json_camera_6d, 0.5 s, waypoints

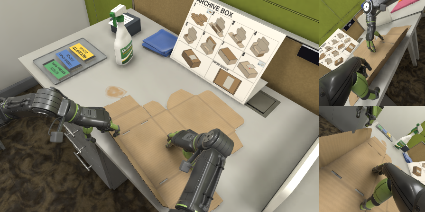R 72 170 864, -1 63 78, -66 -59 46, 96, tips 16 -11 123, 21 105 125, 4 107 125, -13 107 122, -28 104 102. L -179 103 826, 8 63 77, -97 22 -7, 36, tips 15 -11 121, 15 -81 119, 6 -43 73, -10 -40 65, -21 -39 59. Base. Camera 781, 1 -65 -76
{"right": {"position": [0.072, 0.170, 0.864], "rotation": [-0.748, 0.510, -0.425, -0.663, -0.587, 0.464], "gripper": 0.096, "thumb": [0.016, -0.011, 0.123], "index": [0.021, 0.105, 0.125], "middle": [0.004, 0.107, 0.125], "ring": [-0.013, 0.107, 0.122], "little": [-0.028, 0.104, 0.102]}, "left": {"position": [-0.179, 0.103, 0.826], "rotation": [0.213, 0.743, -0.634, -0.973, 0.217, -0.073], "gripper": 0.036, "thumb": [0.015, -0.011, 0.121], "index": [0.015, -0.081, 0.119], "middle": [0.006, -0.043, 0.073], "ring": [-0.010, -0.040, 0.065], "little": [-0.021, -0.039, 0.059]}, "base": [0.000, 0.000, 0.000]}

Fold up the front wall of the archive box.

{"right": {"position": [0.071, 0.183, 0.872], "rotation": [-0.746, 0.500, -0.439, -0.666, -0.553, 0.501], "gripper": 0.086, "thumb": [0.016, -0.007, 0.124], "index": [0.021, 0.106, 0.124], "middle": [0.005, 0.095, 0.127], "ring": [-0.013, 0.107, 0.122], "little": [-0.028, 0.104, 0.102]}, "left": {"position": [-0.281, 0.111, 0.861], "rotation": [0.368, 0.711, -0.600, -0.927, 0.229, -0.297], "gripper": 0.028, "thumb": [0.015, -0.016, 0.111], "index": [0.015, -0.077, 0.110], "middle": [0.006, -0.044, 0.074], "ring": [-0.010, -0.040, 0.066], "little": [-0.021, -0.039, 0.059]}, "base": [0.000, 0.000, 0.000]}
